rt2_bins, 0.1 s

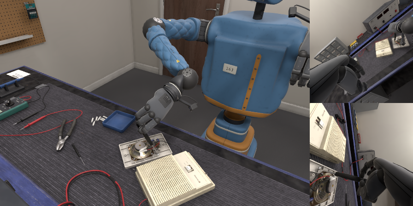R 710 -164 123, 43 -62 -66, 90 34 26, 0, tips 17 38 107, 25 60 109, 6 45 63, -14 43 56. L 438 201 280, 0 0 -100, -100 0 0, 22, tips 17 -27 124, 25 -66 125, 6 -66 125, -14 -67 121. Camera 1105 159 548, -69 -46 -55, -55 83 0

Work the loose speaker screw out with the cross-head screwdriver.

0 128 128 128 128 128 128 255 128 128 128 128 128 128 128 128 128 128 128 128 128 128 128 128 128 128 196 128 128 128 128 128 128 128 128 128 128 128 128
